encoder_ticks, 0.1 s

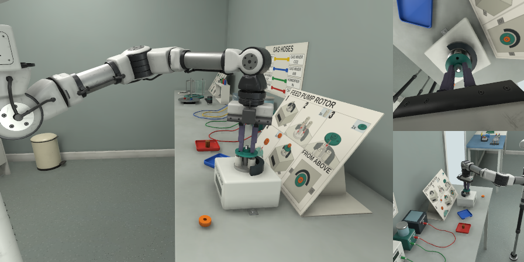R joints 10 107 92 85 73 90 -106, 578 -452 147, 0 1 -100, 20 -98 -1, 19. Torso joints 628. Camera 4 -609 382, 83 46 -31, 48 -88 1
2159,3264,3091,3018,2878,3077,838,19,628

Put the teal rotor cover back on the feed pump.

2158,3259,3096,3022,2883,3071,836,0,628
